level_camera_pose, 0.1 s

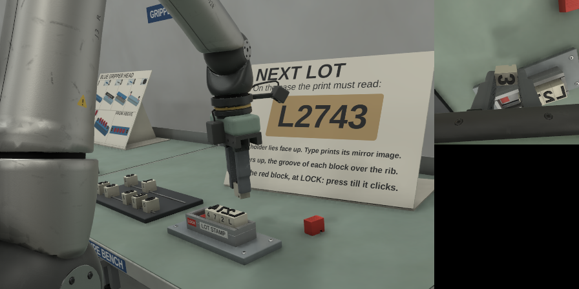R 17 222 777, 0 100 0, 35 0 -94, 27. Camera 1150, -2 19 98, 100 10 0
R504555444500600500535500406027

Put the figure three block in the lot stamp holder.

R499553442500600500493500400001
